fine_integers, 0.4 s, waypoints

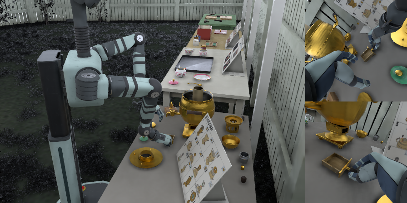R 467 -12 696, 27 47 -84, 91 -42 6, 4, tips 13 27 104, 13 51 105, 6 37 60, -9 34 54. L 411 110 794, 0 -4 -100, -91 41 -2, 67, tips 13 0 104, 20 -79 105, 5 -79 105, -8 -34 55. Base. Camera 158 -1303 1611, 15 89 -44, 99 -17 0
46717,-1233,69633,-23343,-15240,-7330,413,1325,2714,10389,1305,5098,10475,562,3676,6011,-864,3362,5386,41105,11048,79411,16866,-26198,578,6662,1274,37,10429,2013,-7863,10496,536,-7907,10489,-835,-3399,5533,0,0,0

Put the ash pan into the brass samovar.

46722,-1262,69967,-23342,-15242,-7327,0,1625,5659,8992,1902,2309,8982,564,3678,5614,-821,3362,5043,41104,11042,79415,16869,-26202,566,6698,1288,30,10416,2016,-7910,10574,531,-7913,10484,-837,-3406,5463,-20,-12,4
